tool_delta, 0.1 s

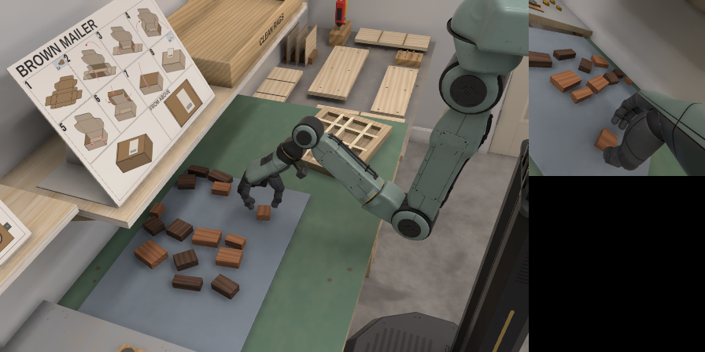R -35 987 1081, 0 100 0, -100 0 9, 46, tips 19 24 149, 31 88 150, 8 89 150, -14 48 80. Base. Camera 1050, -2 64 77, 100 3 0

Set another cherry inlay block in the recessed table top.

R499500507500500500499t500500500i500500500m500499500r500499500 B500500500
